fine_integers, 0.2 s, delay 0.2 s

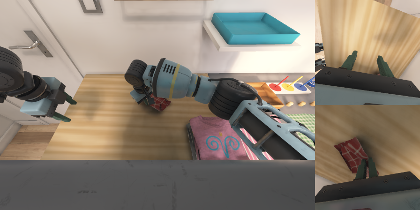R 521 49 64, 13 -11 -98, -64 74 -17, 8. L 394 325 181, 14 0 -99, 99 1 14, 59. Base. Head 0 55. Camera 172 0 532, 57 0 -82, 0 -100 0
52133,4916,6353,-10678,28556,-2329,812,39372,32542,18127,21317,21579,1495,5923,0,0,0,-8,9591

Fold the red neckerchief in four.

54093,2927,11946,-11212,28135,-3099,462,39379,32535,18103,21318,21581,1494,5923,-15,11,4,-1,9591
